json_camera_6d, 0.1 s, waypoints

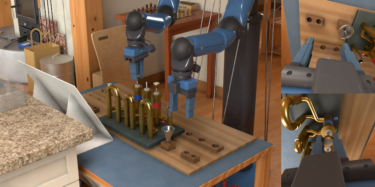R -14 -69 1848, 3 93 37, 60 -31 73, 23. L 141 60 1606, 2 93 37, -65 -26 71, 64. Base. Camera 829, -3 -93 -37
{"right": {"position": [-0.014, -0.069, 1.848], "rotation": [-0.799, -0.202, 0.567, 0.601, -0.314, 0.735], "gripper": 0.023}, "left": {"position": [0.141, 0.060, 1.606], "rotation": [-0.756, 0.259, -0.602, -0.654, -0.265, 0.708], "gripper": 0.064}, "base": [0.000, 0.000, 0.000]}

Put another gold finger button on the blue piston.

{"right": {"position": [-0.014, -0.069, 1.847], "rotation": [-0.439, -0.322, 0.839, 0.898, -0.189, 0.397], "gripper": 0.001}, "left": {"position": [0.141, 0.060, 1.606], "rotation": [-0.758, 0.263, -0.597, -0.651, -0.266, 0.710], "gripper": 0.064}, "base": [0.000, 0.000, 0.000]}
